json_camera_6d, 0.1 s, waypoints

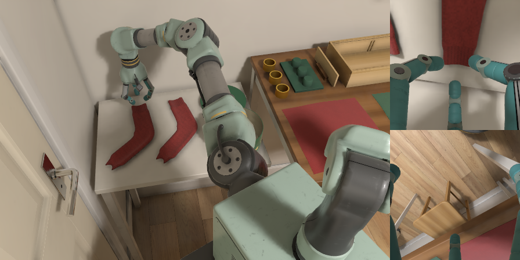R 463 165 799, 4 66 75, -49 -64 59, 142, tips 0 -82 147, 71 41 147, -71 41 147. L -204 -121 1190, 4 66 75, -64 60 -49, 37, tips 0 29 146, 22 -13 145, -22 -13 146. Base. Camera 884, -4 -66 -75
{"right": {"position": [0.463, 0.165, 0.799], "rotation": [-0.868, 0.395, -0.300, -0.495, -0.642, 0.586], "gripper": 0.142, "thumb": [0.000, -0.082, 0.147], "index": [0.071, 0.041, 0.147], "middle": [-0.071, 0.041, 0.147]}, "left": {"position": [-0.204, -0.121, 1.190], "rotation": [0.771, 0.457, -0.443, -0.636, 0.597, -0.489], "gripper": 0.037, "thumb": [0.000, 0.029, 0.146], "index": [0.022, -0.013, 0.145], "middle": [-0.022, -0.013, 0.146]}, "base": [0.000, 0.000, 0.000]}

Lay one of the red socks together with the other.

{"right": {"position": [0.463, 0.165, 0.799], "rotation": [-0.868, 0.396, -0.299, -0.495, -0.642, 0.585], "gripper": 0.142, "thumb": [0.000, -0.082, 0.147], "index": [0.071, 0.041, 0.147], "middle": [-0.071, 0.041, 0.147]}, "left": {"position": [-0.215, -0.122, 1.198], "rotation": [0.728, 0.494, -0.475, -0.684, 0.570, -0.456], "gripper": 0.044, "thumb": [0.000, 0.030, 0.147], "index": [0.026, -0.015, 0.147], "middle": [-0.026, -0.015, 0.147]}, "base": [0.000, 0.000, 0.000]}
